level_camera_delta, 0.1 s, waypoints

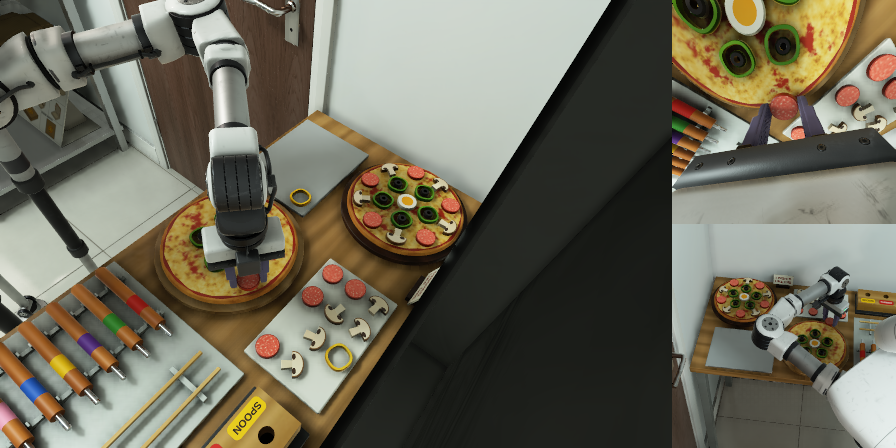R -78 602 346, 0 100 0, 96 0 29, 38. Base. Camera 674, 9 79 61, 99 -11 0

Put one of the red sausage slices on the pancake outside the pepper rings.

R482504510500496501499 B500500500
